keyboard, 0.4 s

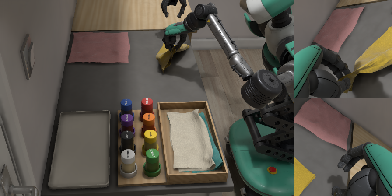R 121 726 1475, -7 100 0, -99 -7 11, 36, tips 15 21 124, 24 72 125, 6 73 125, -10 40 66, -21 39 60. L 115 760 1253, -6 100 4, 86 7 -51, 0, tips 16 -42 123, 24 -57 125, 6 -56 124, -10 -43 56, -22 -42 51. Base. Camera 863, 1 63 78, 100 -1 0

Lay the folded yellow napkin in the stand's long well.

R> d4 f8 s4 e1 l1 z2 index 0 1 0 middle 0 1 0 L> r1 e2
